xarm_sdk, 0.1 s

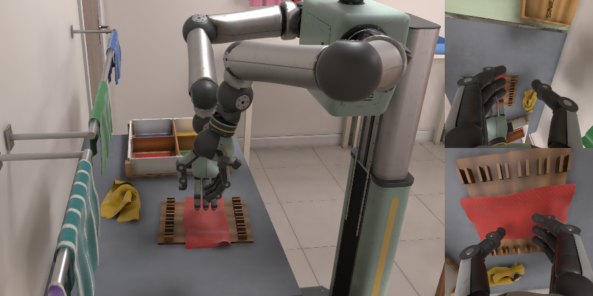R 429 55 78, 0 0 -100, 11 99 0, 46, tips 0 -33 145, 23 31 147, 0 31 146, -23 31 147. L 475 264 244, 34 0 -94, 94 0 34, 44, tips 0 32 145, 23 -30 147, 0 -30 147, -23 -30 147. Base. Camera 571 1188 800, -15 -89 -44, -99 15 3
right.set_servo_cartesian([428.6, 55.3, 78.2, 179.7, 0.1, 173.5])
right.set_gripper_position(310)
right.move_thumb(0.0, -32.8, 145.2)
right.move_index(23.0, 30.6, 146.9)
right.move_middle(0.0, 30.9, 146.5)
right.move_ring(-23.0, 30.9, 146.7)
left.set_servo_cartesian([474.8, 264.0, 243.5, 160.2, -0.2, 90.0])
left.set_gripper_position(298)
left.move_thumb(0.0, 31.6, 144.9)
left.move_index(23.0, -29.8, 146.7)
left.move_middle(0.0, -30.3, 146.6)
left.move_ring(-23.0, -30.2, 146.7)
base.move(0.0, 0.0, 0.0)

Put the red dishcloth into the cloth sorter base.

right.set_servo_cartesian([430.1, 56.3, 63.3, 179.5, 0.2, 173.3])
right.set_gripper_position(313)
right.move_thumb(0.0, -32.5, 145.2)
right.move_index(23.0, 30.5, 146.8)
right.move_middle(0.0, 30.4, 146.4)
right.move_ring(-23.0, 31.0, 146.7)
left.set_servo_cartesian([474.8, 263.9, 243.7, 160.2, -0.2, 90.0])
left.set_gripper_position(296)
left.move_thumb(0.0, 31.8, 144.8)
left.move_index(23.0, -29.9, 146.6)
left.move_middle(0.0, -30.4, 146.5)
left.move_ring(-23.0, -30.3, 146.7)
